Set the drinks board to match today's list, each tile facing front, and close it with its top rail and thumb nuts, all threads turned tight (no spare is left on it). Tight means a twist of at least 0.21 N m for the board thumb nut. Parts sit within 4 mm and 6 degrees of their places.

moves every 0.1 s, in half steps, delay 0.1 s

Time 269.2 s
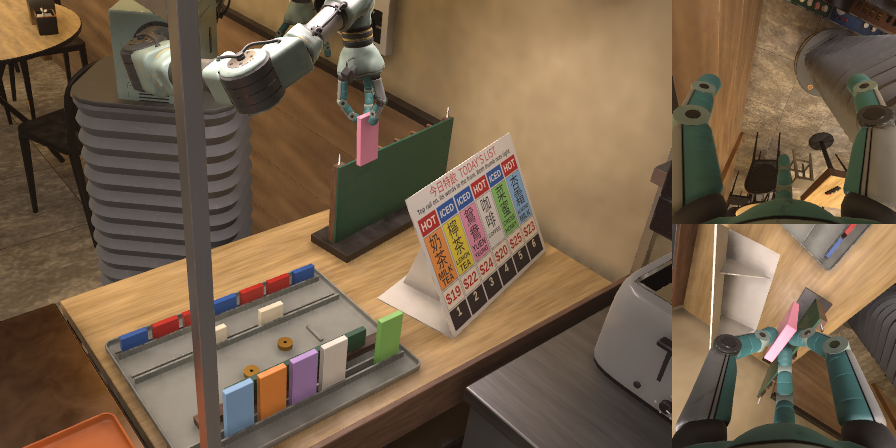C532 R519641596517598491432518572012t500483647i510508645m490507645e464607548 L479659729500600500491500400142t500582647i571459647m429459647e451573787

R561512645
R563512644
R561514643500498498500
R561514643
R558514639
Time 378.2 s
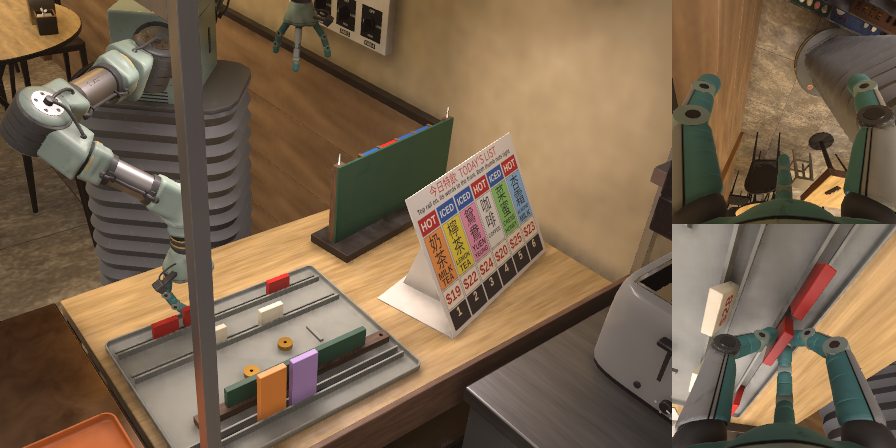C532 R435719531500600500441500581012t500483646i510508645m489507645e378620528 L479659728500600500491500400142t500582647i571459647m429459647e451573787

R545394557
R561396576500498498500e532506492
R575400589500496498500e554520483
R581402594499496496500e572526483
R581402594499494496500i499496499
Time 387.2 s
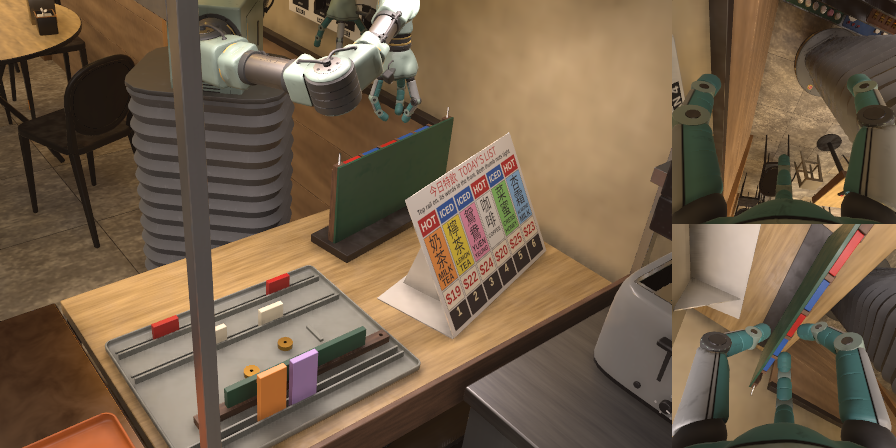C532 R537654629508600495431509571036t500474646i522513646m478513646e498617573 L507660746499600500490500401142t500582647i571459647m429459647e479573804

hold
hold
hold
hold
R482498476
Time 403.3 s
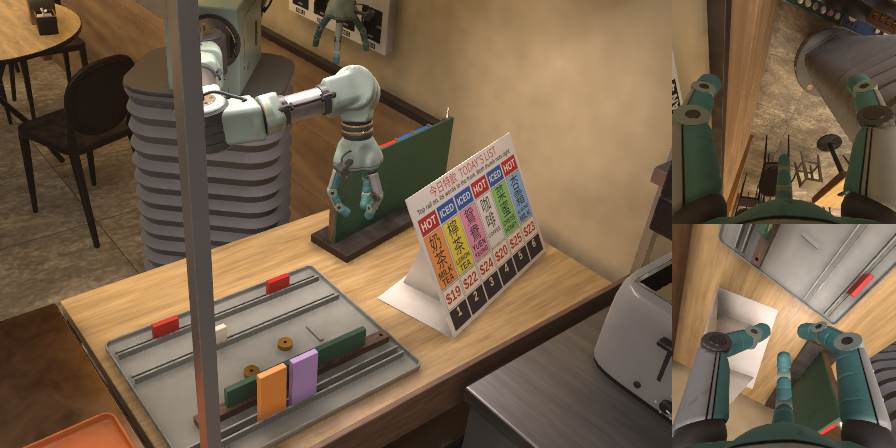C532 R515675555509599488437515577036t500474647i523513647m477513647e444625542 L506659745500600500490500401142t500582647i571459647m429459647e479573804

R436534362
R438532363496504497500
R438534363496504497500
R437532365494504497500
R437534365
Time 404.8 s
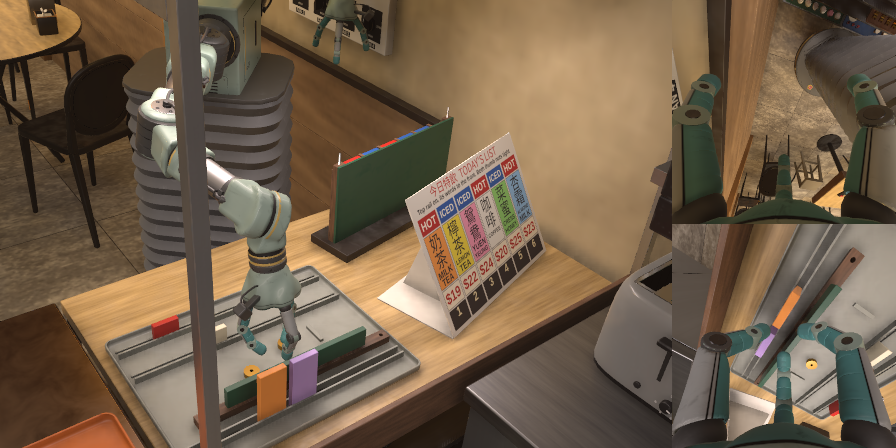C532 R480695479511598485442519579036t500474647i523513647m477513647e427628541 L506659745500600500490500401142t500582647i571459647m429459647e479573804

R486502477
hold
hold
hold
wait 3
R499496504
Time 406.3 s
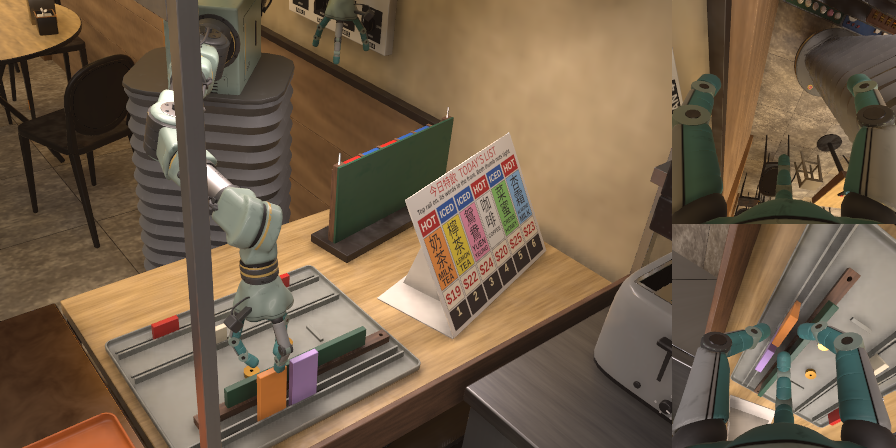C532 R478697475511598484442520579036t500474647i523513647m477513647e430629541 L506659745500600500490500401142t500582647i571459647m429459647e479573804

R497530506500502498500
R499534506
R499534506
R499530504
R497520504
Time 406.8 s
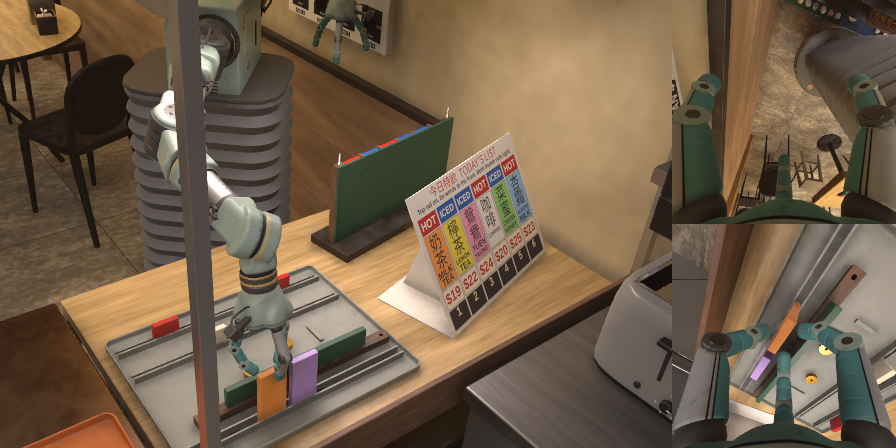C532 R478702475512598484443520579036t500474647i523513647m477513647e431630541 L506659745500600500490500401142t500582647i571459647m429459647e479573804

hold
R497502504
Rt500505500i496498500m504498500
Rt500512500i490494500m511494500
Rt500512500i490494500
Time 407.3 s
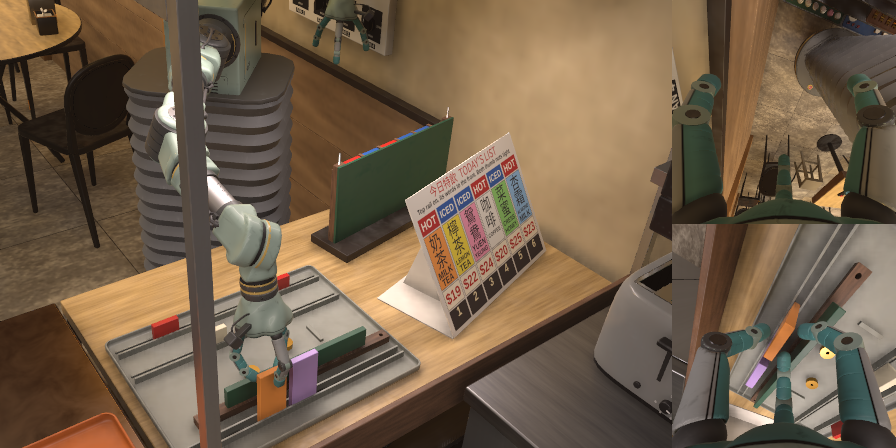C532 R478705475512598484443520579035t500474647i522513647m478513647e432631541 L506659745500600500490500401142t500582647i571459647m429459647e479573804

Rt500503499i497498499m504498499
Rt500505497i494496496m506496496
hold
Rt500506498i494496498m506496498
hold
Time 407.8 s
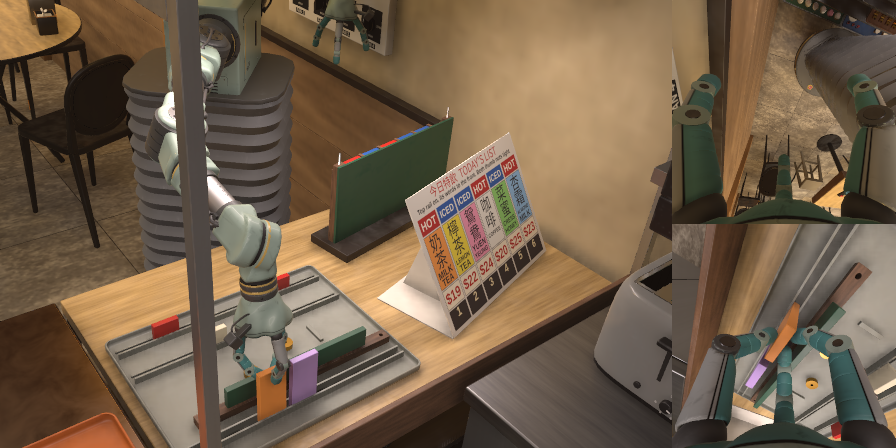C532 R478705475512598484443520579016t500483646i514508645m487508645e432631541 L506659745500600500490500401142t500582647i571459647m429459647e479573804

hold
hold
hold
R498470502
R498442502
R500406502
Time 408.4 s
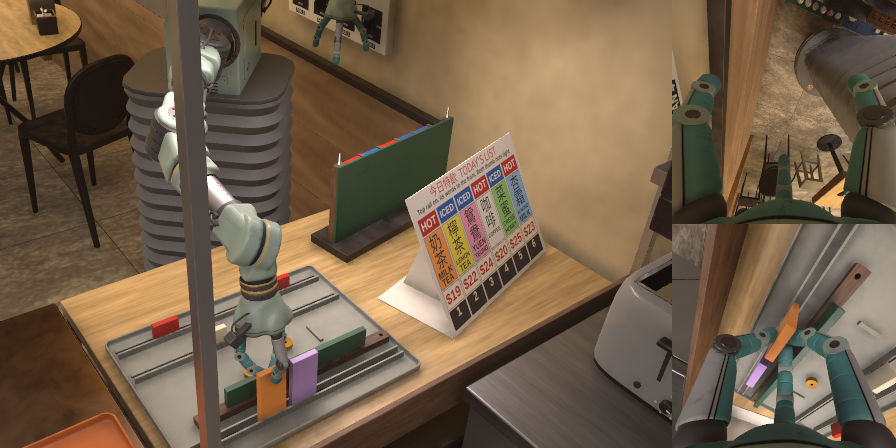C532 R478705475512598484443520579012t500483646i510508645m490508645e432631541 L506659745500600500490500401142t500582647i571459647m429459647e479573804

R497378504
R499358506
R499346508
R504344521502500500500
R513348539
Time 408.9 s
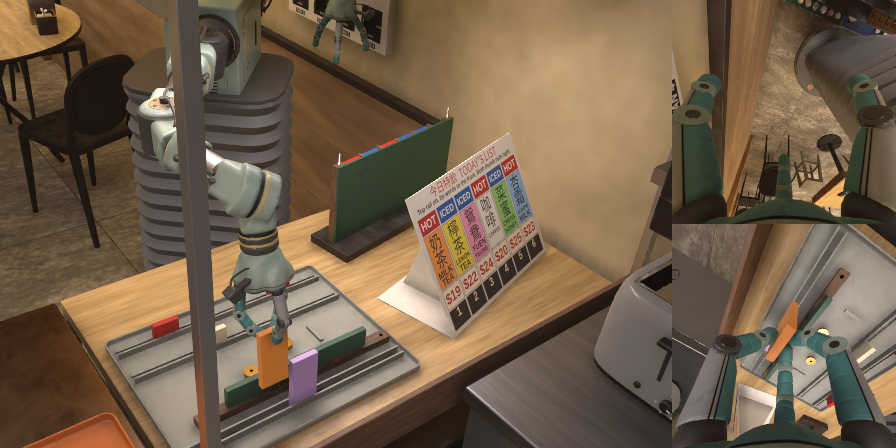C532 R478680476512598484443520579012t500483646i510508645m490508645e428626541 L506659745500600500490500401142t500582647i571459647m429459647e479573804

R527364566502498500500
R536384592
R546412616500498500500
R551436633502496500500
R557456643502496498500
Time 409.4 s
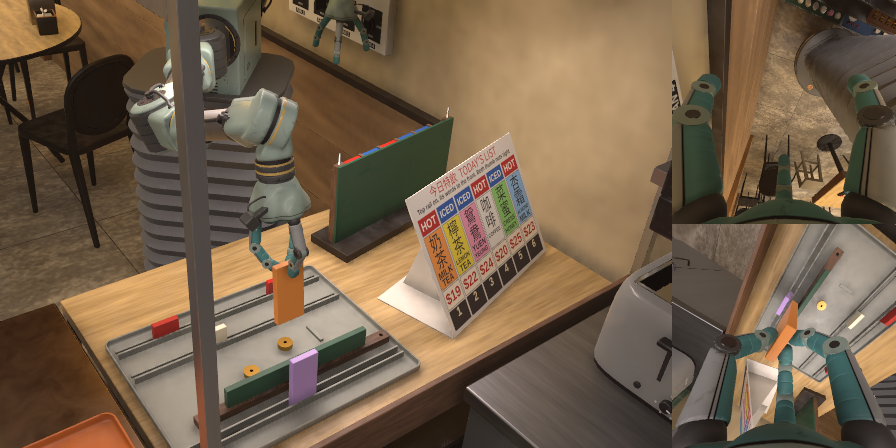C532 R485658490513598484442520579012t500483646i510508645m490508645e427623541 L506660745500600500490500401142t500582647i571459647m429459647e479573804

R559468647502496498500
R560474649502496498500
R560476651504496501500
R560478651504494501500
R560478651e551490501 Le502500498
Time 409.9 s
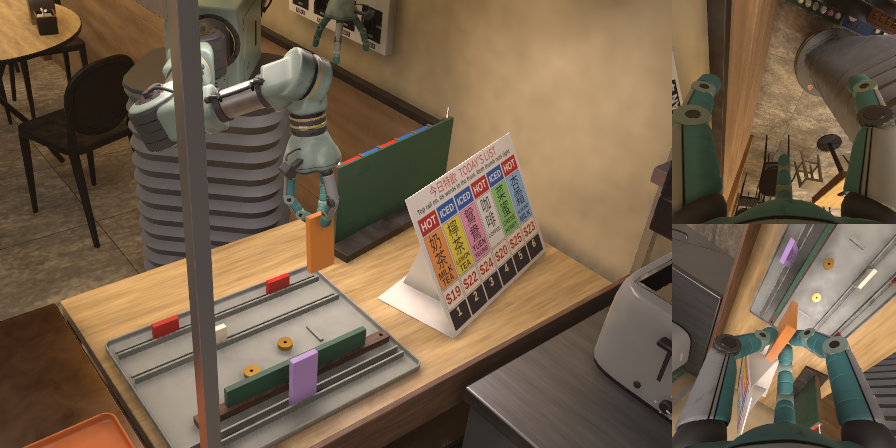C532 R497651516514598485440520578012t500483646i510508645m490508645e426623541 L506659745500600500490500401142t500582647i571459647m429459647e479573804

R560478651504494499500
R560474651
R560474651502494498500
R560474649502494498500
R558476649504494499500e592476517
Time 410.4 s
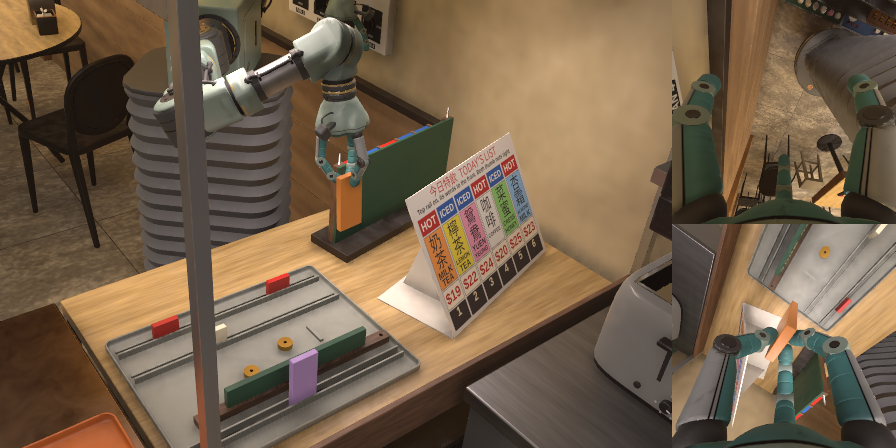C532 R509648544515598487438519576012t500483646i510508645m490508645e437621542 L506659745500600500490500401142t500582647i571459647m429459647e479573804

R558476649e599466524
R558476649504496499500e599462528
R559476647502494498500e609460538
R559476647e612462545
R561478647502494498500e614460553
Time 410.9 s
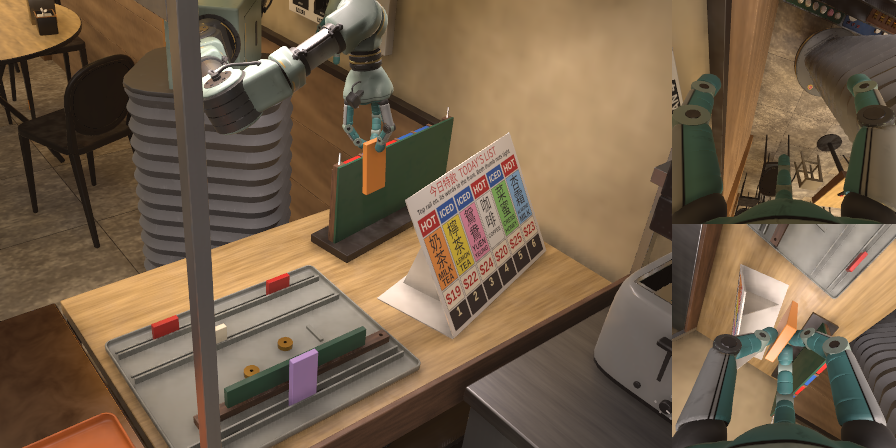C532 R522644572516598489435518574012t500483646i510508645m490508645e455615546 L506660745500600500490500401142t500582647i571459647m429459647e479573804

R560482649
R558486649502496498500
R558490649502496498500
R558494649502496498500
R558498649502496498500
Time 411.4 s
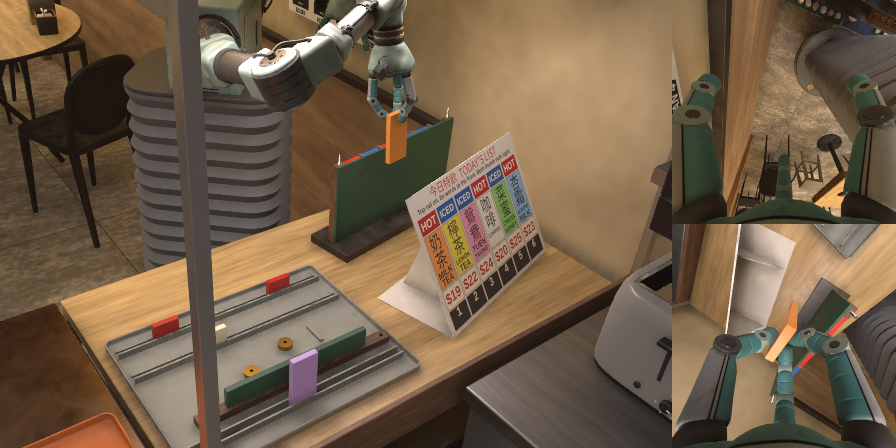C532 R534641600517598491433518572012t500483646i510508645m490508645e477609557 L506660745500600500490500401142t500582647i571459647m429459647e479573804

R561500647502496498500
R559504647502496498500e599488605
R559508647502496498500
R559512647502496498500
R559514647
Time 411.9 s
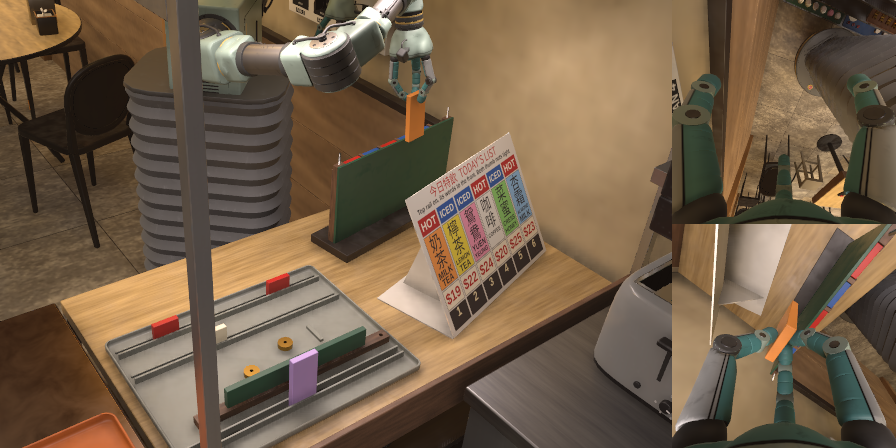C532 R545642625517598492432518571012t500483646i510508645m490508645e497606575 L506660745500600500490500401142t500582647i571459647m429459647e479573804

R559514647502498498500
R559512645
R556512640
R553512632
R543512609
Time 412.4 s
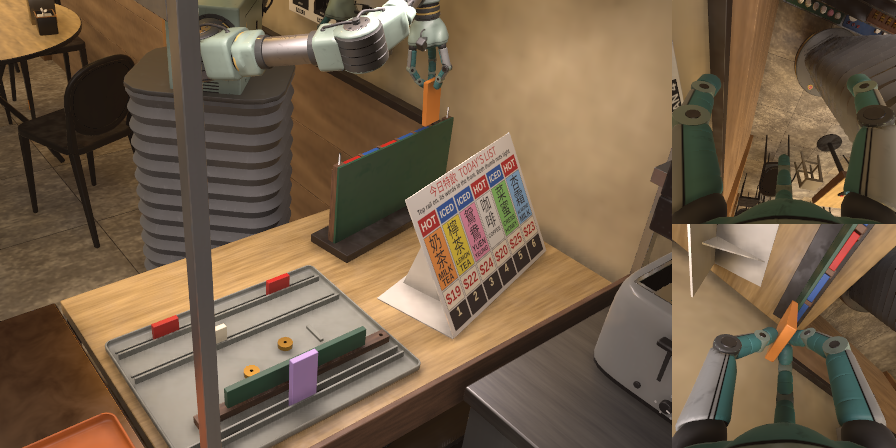C532 R559645656517598493431517570012t500483646i510508645m490508645e512606600 L506660745500600500490500401142t500582647i571459647m429459647e479573804

R532510583
R519506550
hold
R501498506
hold
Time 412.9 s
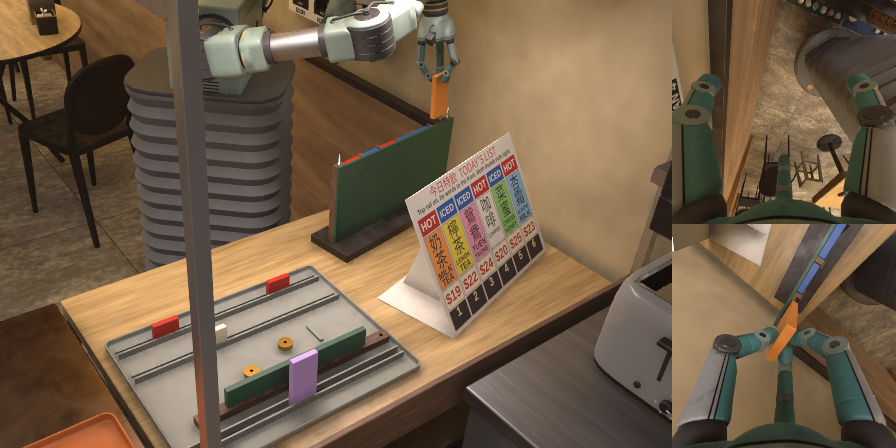C532 R565647669517598493431517570012t500483646i510508645m490508645e517606616 L506660745500600500490500401142t500582647i571459647m429459647e479573804

hold
hold
hold
hold
R497496495
R495496493
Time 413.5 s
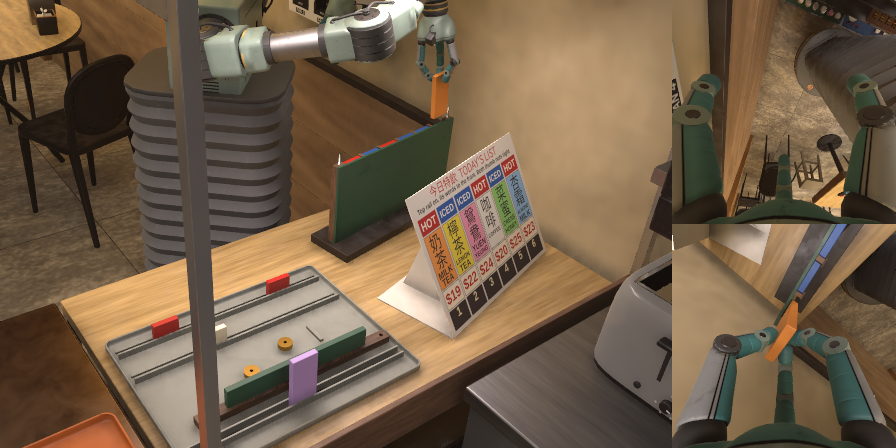C532 R565647669518598493431517570012t500483646i510508645m490508645e517606616 L506660745500600500490500401142t500582647i571459647m429459647e479573804

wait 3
R496498497
hold
hold
R496514497502500500500
R497526495504500503500
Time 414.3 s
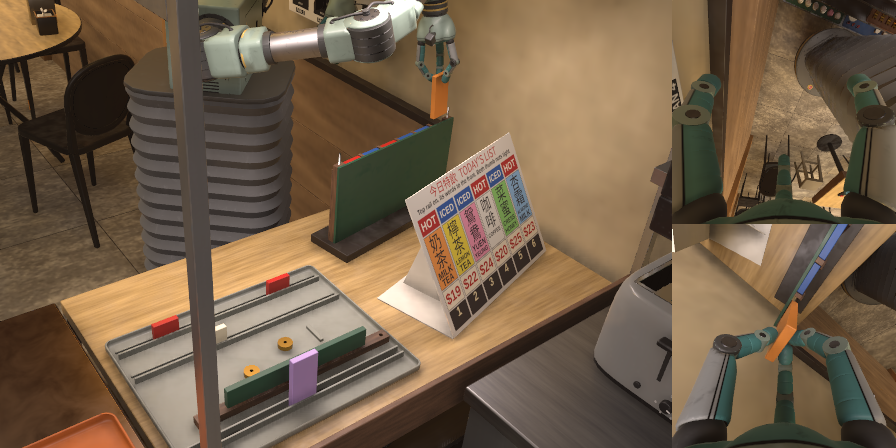C532 R565647669518598493431517570012t500483646i510508645m490508645e517606615 L506660745500600500490500401142t500582647i571459647m429459647e479573804

R495528495
R496518491
R494508491
R496502491
R499504494498500502500
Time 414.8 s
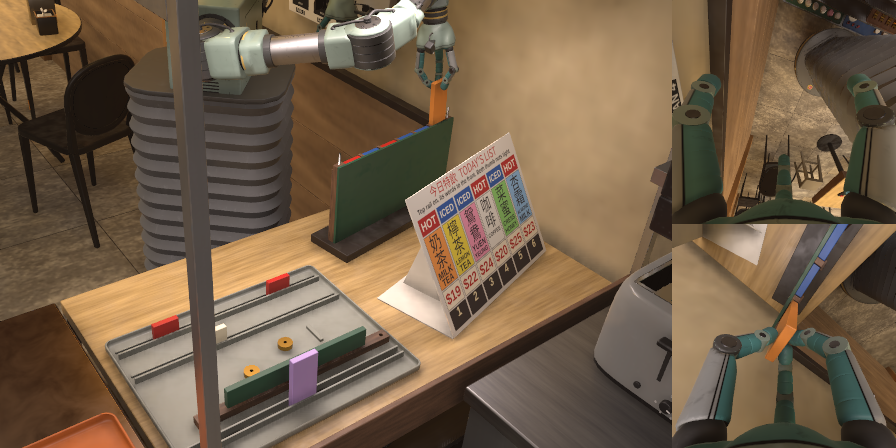C532 R565651668516598495431515571012t500483646i510508645m490508645e517609614 L506660745500600500490500401142t500582647i571459647m429459647e479573804

R502510498495500503500
R508518503493500507500
R509526508492500509500
R507540507494500509500
R505556505497500508500
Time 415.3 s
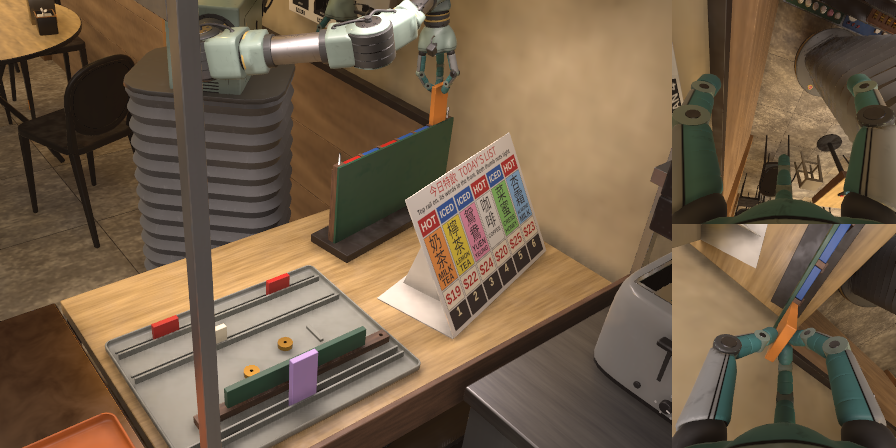C532 R566654668514599492430515570012t500483646i510508645m490508645e518610616 L506660745500600500490500401142t500582647i571459647m429459647e479573804

R502566500e510552512
R498572498e508562501
R498572498
R496568497
R496550497
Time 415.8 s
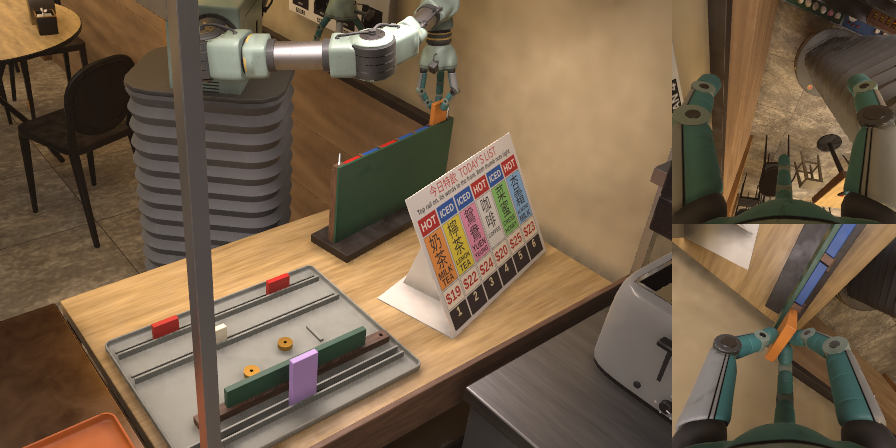C532 R567666669510599490430514570012t500483646i510508645m490508645e519618618 L506660745500600500490500401142t500582647i571459647m429459647e479572804

R496530497
hold
hold
hold
hold
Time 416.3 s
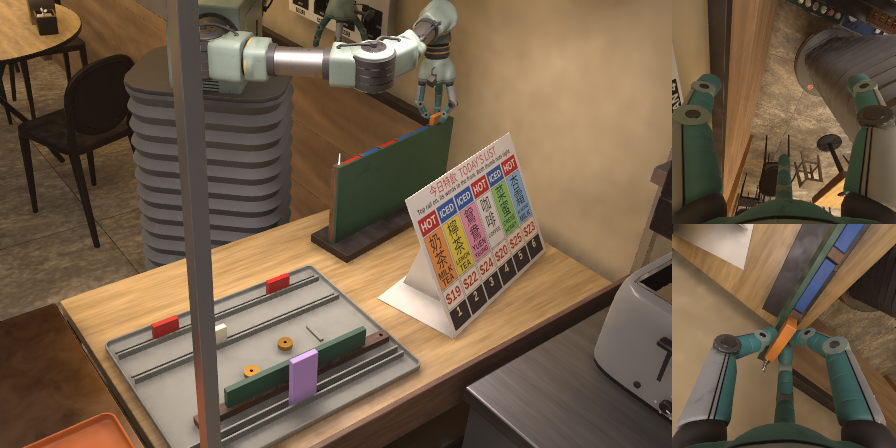C532 R567673669510599490430514570012t500483646i510508645m490508645e520623617 L506660745500600500490500401142t500582647i571459647m429459647e479572804

Rt500504498i500498499m500498498
Rt500500499i503500500m497500500
Rt500496500i507502501m492502501
Rt500495500i508503502m491503502
Ri508503502m492503502
Ri504502501m496502501
R496482497
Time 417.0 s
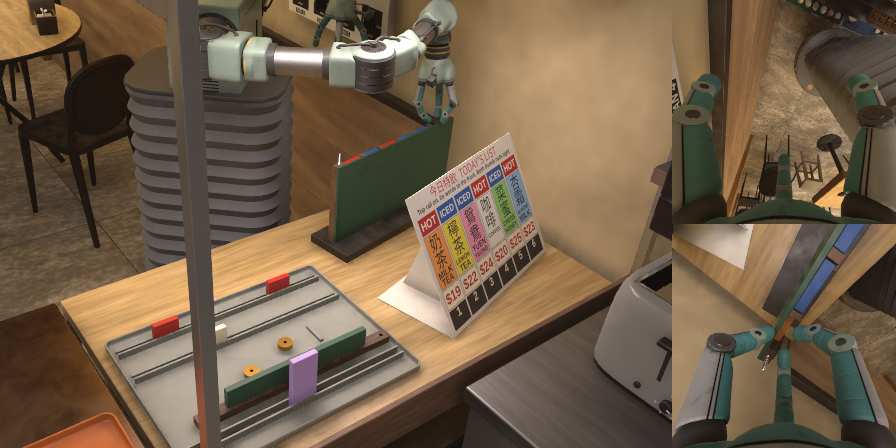C532 R567673669510599490430514570025t500479646i518510646m482510646e520623617 L506660745500600500490500401142t500582647i571459647m429459647e479572804

R497456495
R493446472t500499500
R488458433i501500500
R481486393t500498500i501501500m499501500
R478512364502502502500
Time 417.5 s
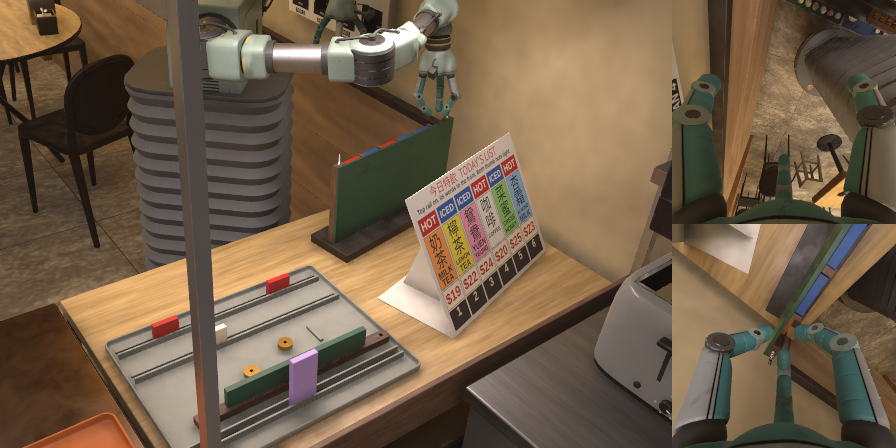C532 R566666664511599490430514570029t500477646i520511647m481511647e519619615 L506660745500600500490500401142t500582647i571459647m429459647e479572804

R474530351i501501500m498501500
R473540349503504505500
R468542350t500499500i501501500
R464544353504504503500e438540381
R453546355504506503500i502501500m499501500e431542386
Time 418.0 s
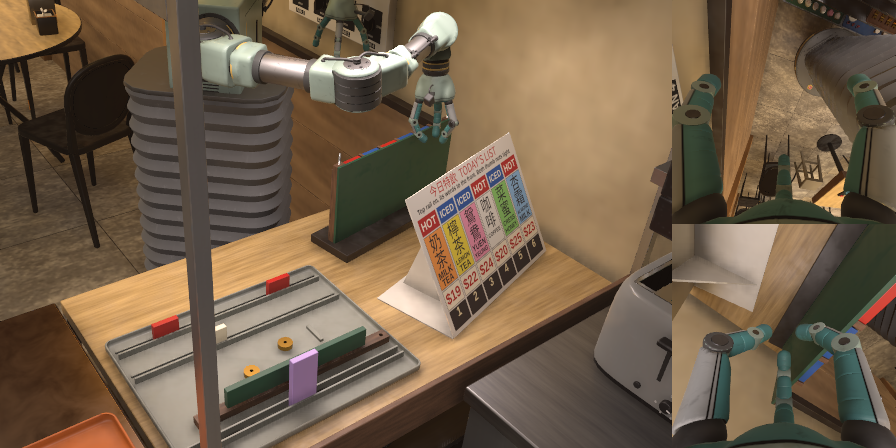C532 R561673637509599492431512571033t500476646i521512647m479512647e511623591 L506660745500600500490500401142t500582647i571459647m429459647e479572804

R442548359504506503500i501500500e424544391
R429548365503506505500t500498501i502500500m499501500e412542391
R418548371503506505500i501500500
R406548381505506505500t500499500
R396550390505508505500
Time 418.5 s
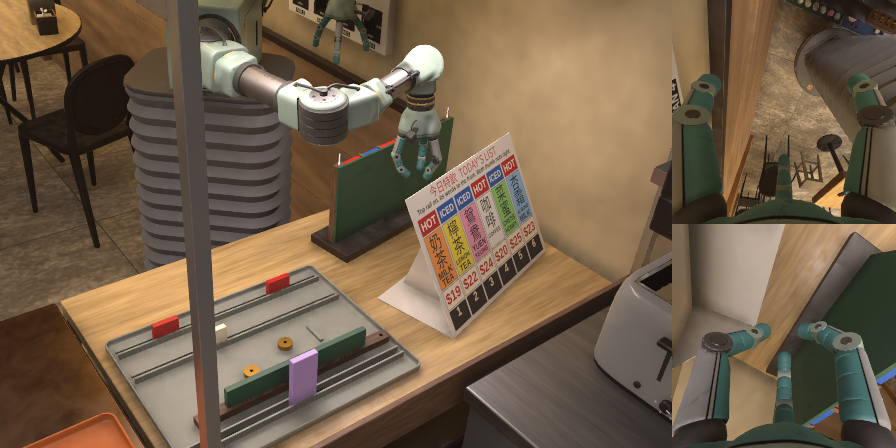C532 R549682611506600494433509574036t500474647i523513647m478513647e495630569 L506660745500600500490500401142t500582647i571459647m429459647e479573804

R386550400505508505500
R381548407503508505500
R375548414503506505500
R373546418503506505500
R372546420503506505500
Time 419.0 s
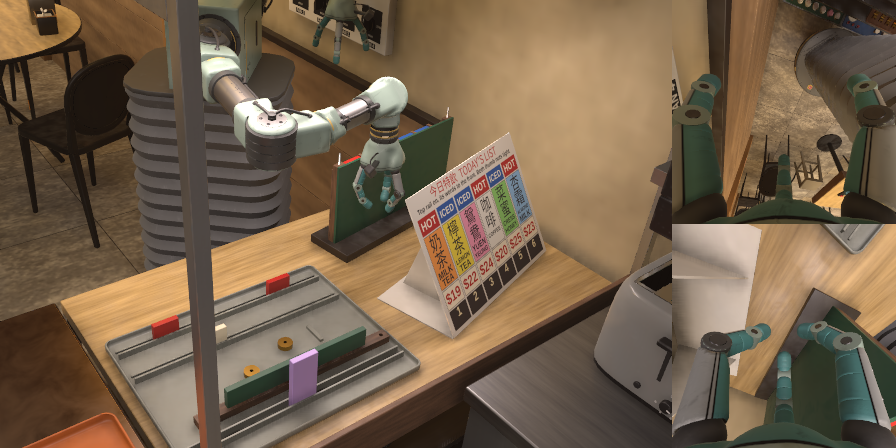C532 R527692592503600497437505577036t500474647i523513647m478513647e472636552 L506660745500600500490500401142t500582647i571459647m429459647e479573804

R372546420503506505500
R370548420503506505500
R370548420504506503500
R370546420504506503500
R370546420504504503500
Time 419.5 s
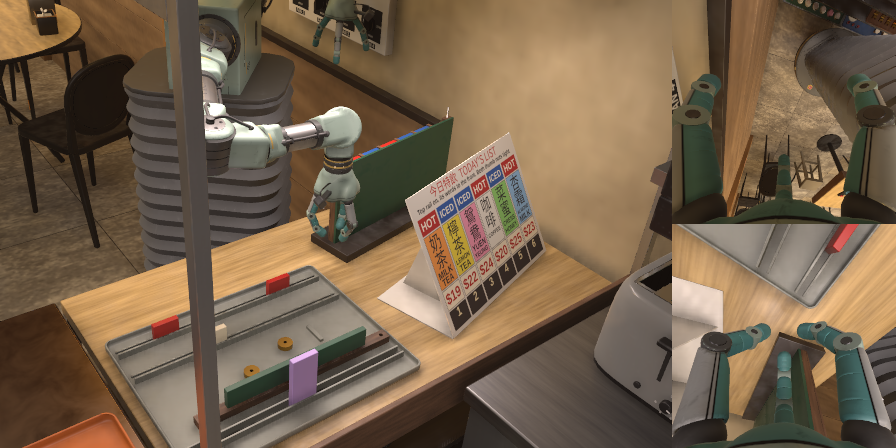C532 R505701579501600499439502579036t500474647i523513647m478513647e444635543 L506659745500600500490500401142t500582647i571459647m429459647e479573804

R374544420
R379542425
R392538434
R412530447
R437522464
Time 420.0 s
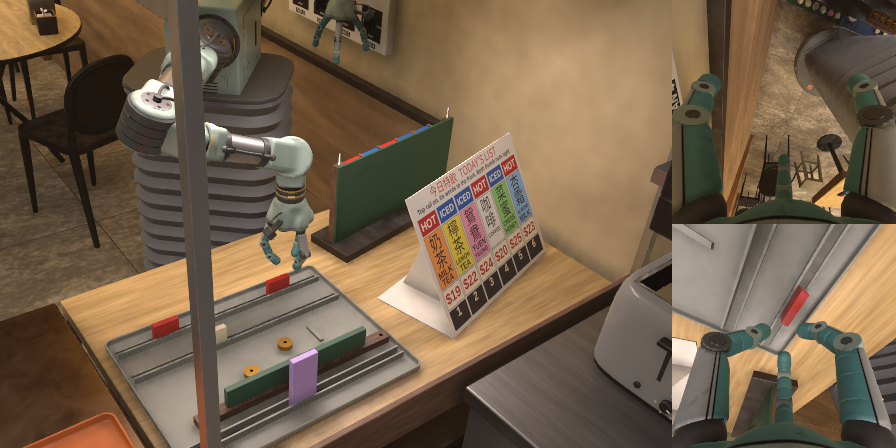C532 R480711563500600501441500581036t500474647i523513647m478513647e420625542 L506659745500600500490500401142t500582647i571459647m429459647e479573804

hold
R483504491
hold
hold
hold
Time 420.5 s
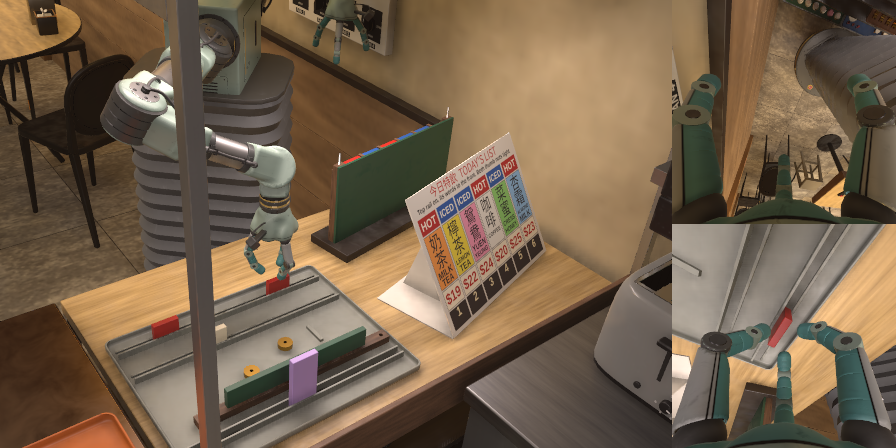C532 R474713559500600501441499581036t500474647i523513647m478513647e414621543 L506660745500600500490500401142t500582647i571459647m429459647e479573804

hold
hold
hold
R499498506
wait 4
R498510502
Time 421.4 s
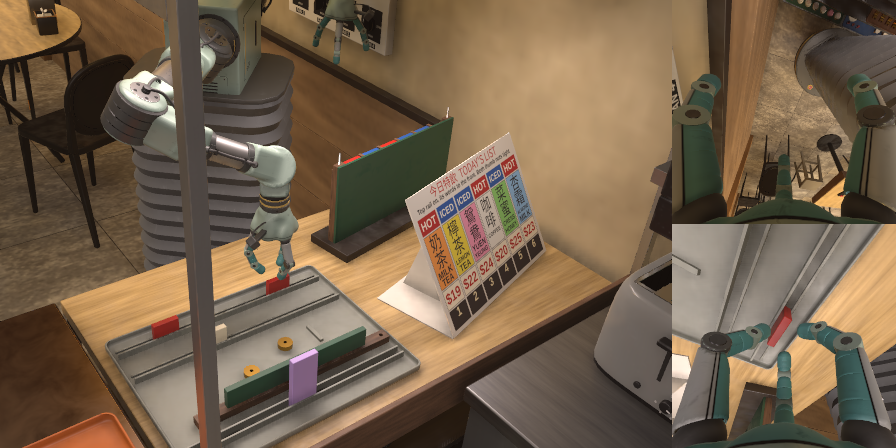C532 R474713560500600501441499581036t500474647i523513647m478513647e414621543 L506659745500600500490500401142t500582647i571459647m429459647e479573804

R499522504
R499532504
R499536504
R499536504
R497534504
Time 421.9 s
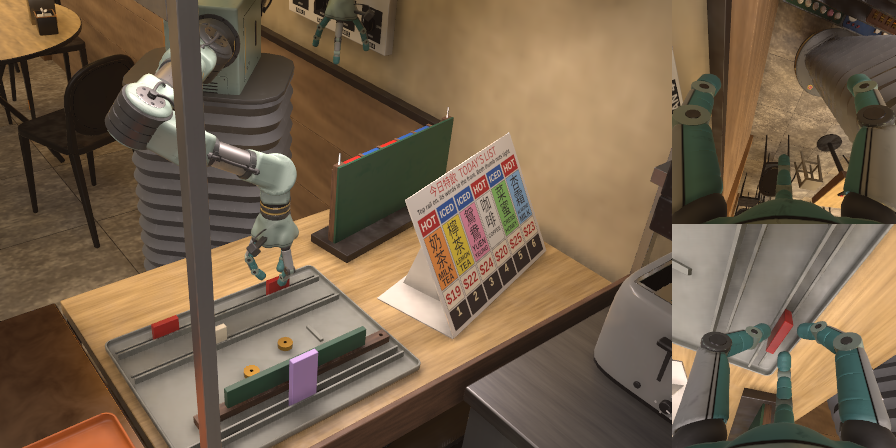C532 R474718560500600501441499581036t500474647i523513647m478513647e416623542 L506659745500600500490500401142t500582647i571459647m429459647e479573804

R497524504
hold
hold
Rt500504500i496498500m504497500
Rt500512500i489494500m511493500
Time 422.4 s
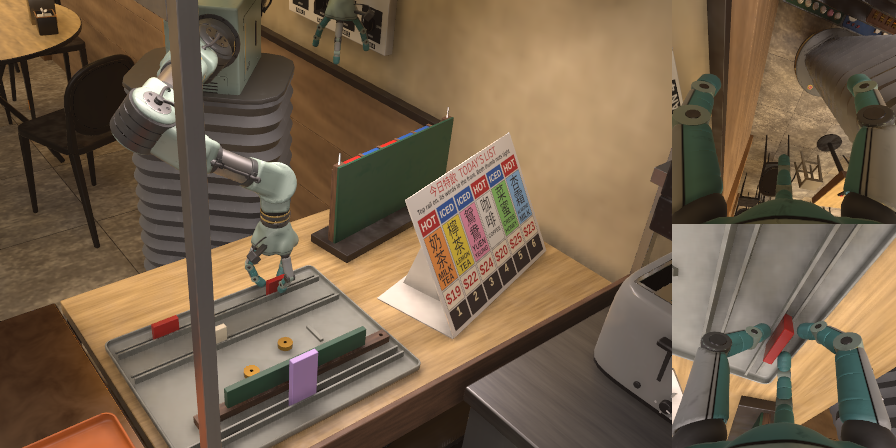C532 R474722560500600501441499581036t500474647i523513647m478513647e418624542 L506659745500600500490500401142t500582647i571459647m429459647e479573804

Rt500512500i489494500
Rt500503499i496498498m504497498
Rt500504498i493496496m507496496
Ri495496496
Rt500507498i496496499
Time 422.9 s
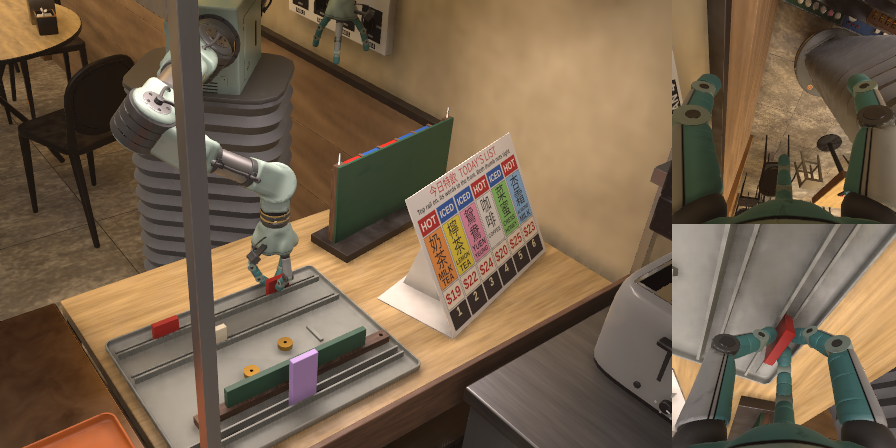C532 R474722560500600501441499581015t500483646i512508645m488508645e418624542 L506659745500600500490500401142t500582647i571459647m429459647e479573804

Ri498497500m502497500
Ri499497500
Rt500505498m500496500
Ri499496499m500496499
hold
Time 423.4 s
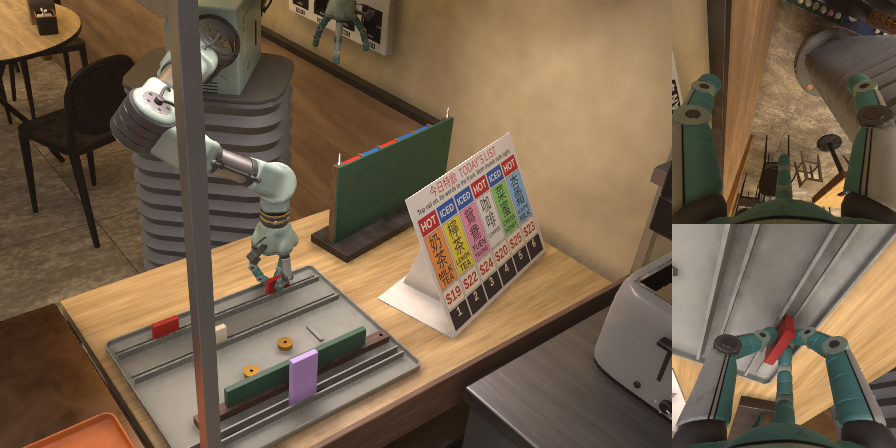C532 R474722560500600501441499581013t500483647i511508646m489507646e418624542 L506659745500600500490500401142t500582647i571459647m429459647e479573804

hold
R498472502
R502448502
R516420511t500506497i500496499m500496499
R536406525
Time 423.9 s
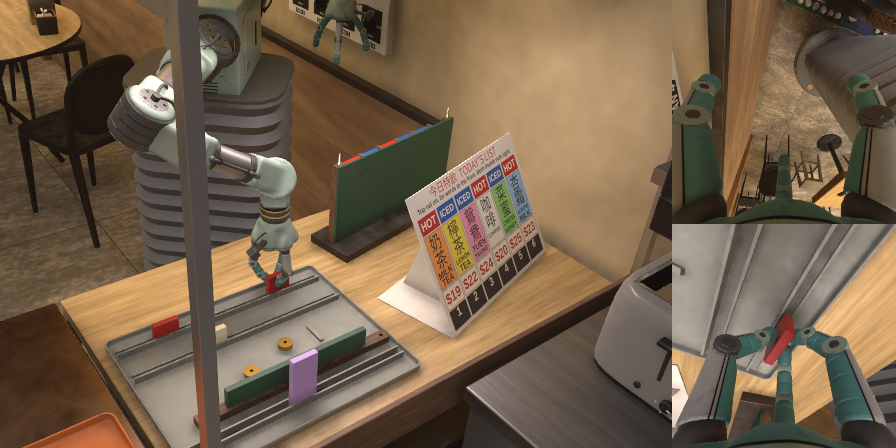C532 R474718560500600501441499581013t500483647i511507646m489507646e417623542 L506659745500600500490500401142t500582647i571459647m429459647e479573804

R565408544
R587416560498498500500
R605424572
R610428575498496498500
R614430576e627548505
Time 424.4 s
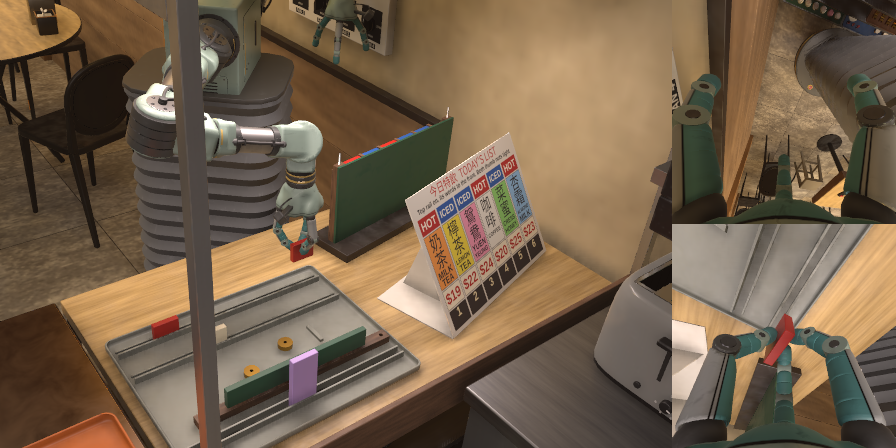C532 R488702569500600500440500580013t500483647i511507646m489507646e424626541 L506659745500600500490500401142t500582647i571459647m429459647e479573804

R612430575501496496500
R612430577499496496500
R612428577499494496500
R614430580499494496500
R614430578499494494500
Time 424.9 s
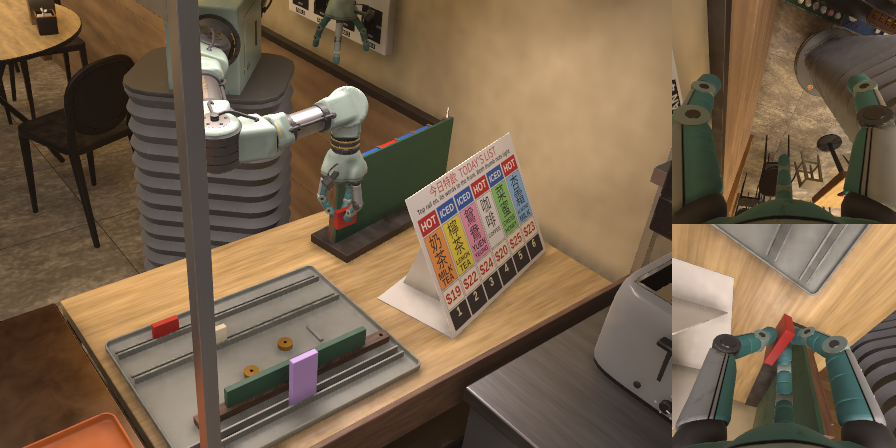C532 R511690583502600500438502578013t500483647i511507646m489507646e448634543 L506659745500600500490500401142t500582647i571459647m429459647e479573804

R614430578499494494500
R612430577499494494500
R612430579499494494500
R609432585499494494500
R603436592499494494500
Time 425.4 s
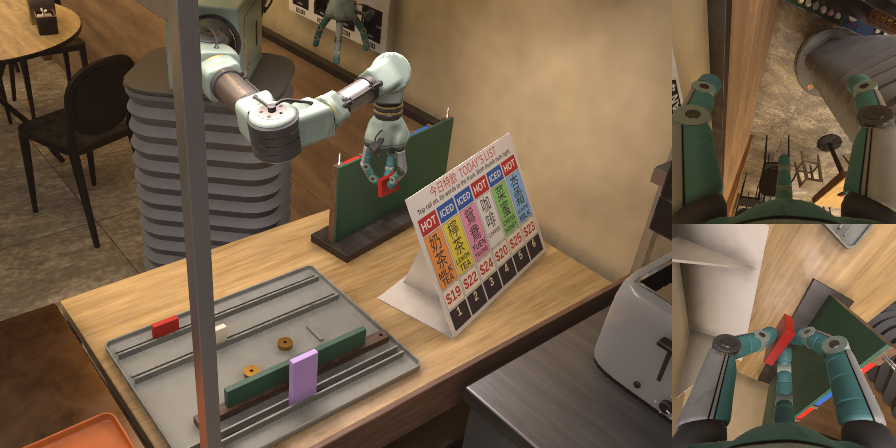C532 R533677597506600499435504576013t500483647i511507646m489507646e474632553 L506660745500600500490500401142t500582647i571459647m429459647e479573804

R598442599499494496500
R590448610499492496500
R580454618499494496500
R568462628499494494500
R557470636499494494500
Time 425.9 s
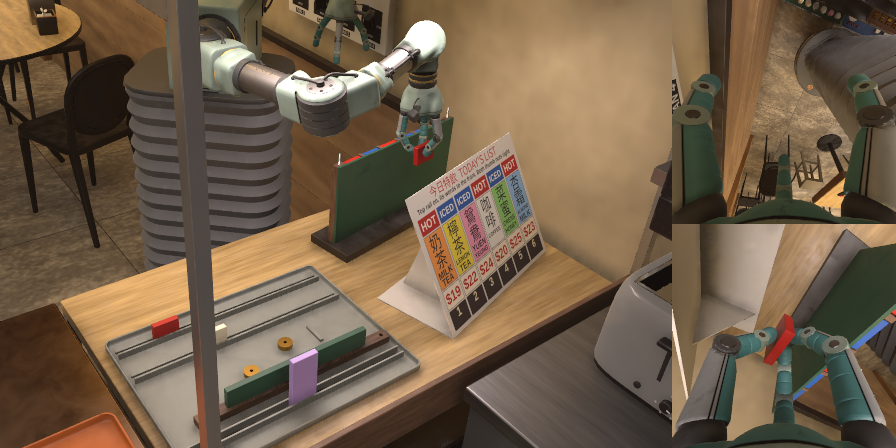C532 R552667617508600499432506573013t500483647i511507646m489507646e495625569 L506660745500600500490500401142t500582647i571459647m429459647e479573804

R545478642
R536484647499496496500
R528490649501496496500
R522494650
R519496644501498496500
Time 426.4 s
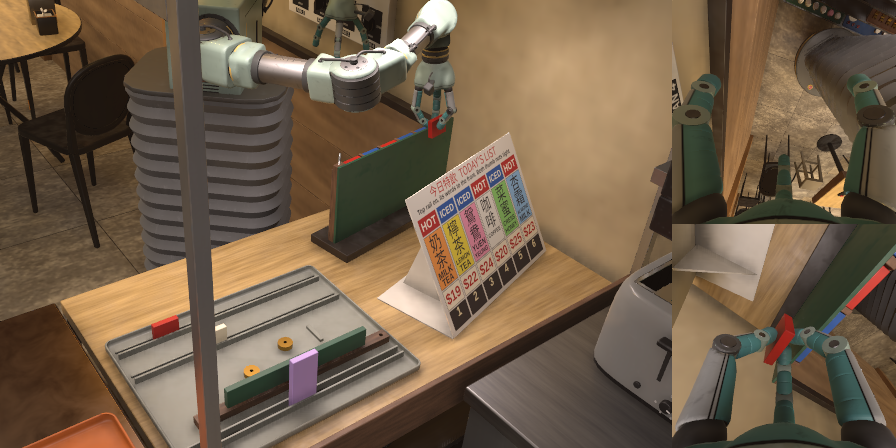C532 R561664644511599498430509571013t500483647i511507646m489507646e510622590 L506660745500600500490500401142t500582647i571459647m429459647e479573804

R515498633
R513498610
R507500585e522506581
R503498551
hold
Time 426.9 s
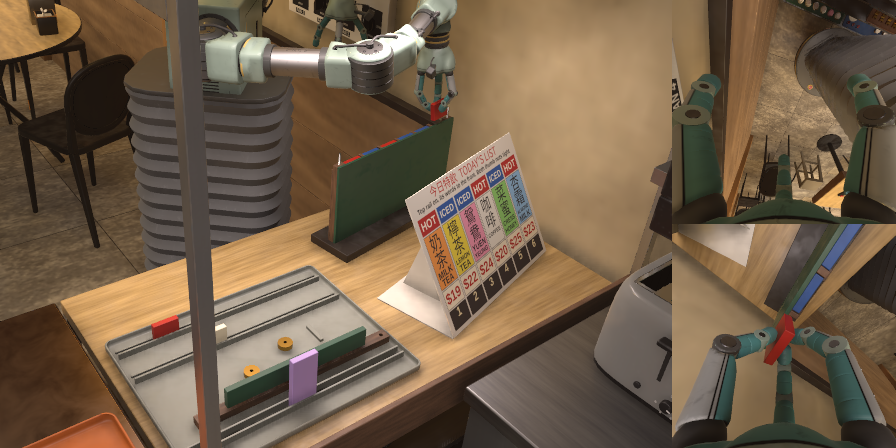C532 R565664666512599498429510570013t500483647i511507646m489507646e518621610 L506660745500600500490500401142t500582647i571459647m429459647e479573804

R499498508
hold
hold
hold
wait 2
R497498495
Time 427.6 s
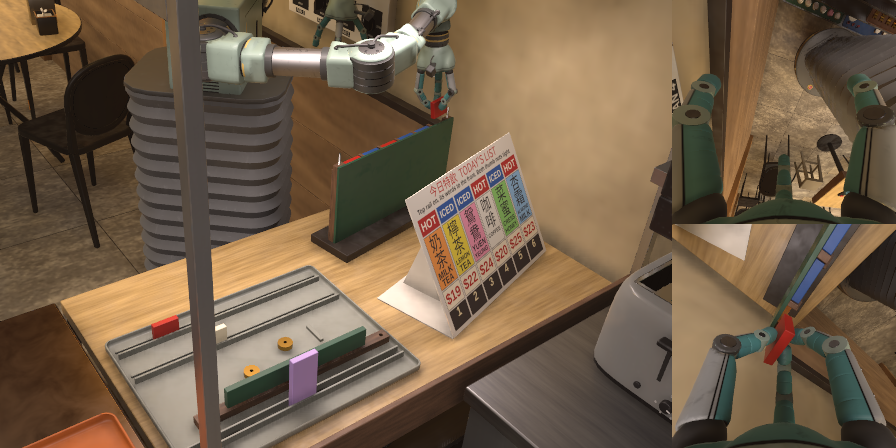C532 R565664669512599499430509570013t500483647i511507646m489507646e519621613 L506660745500600500490500401142t500582647i571459647m429459647e479573804

R495498493
hold
hold
hold
hold
R496500497506500503500
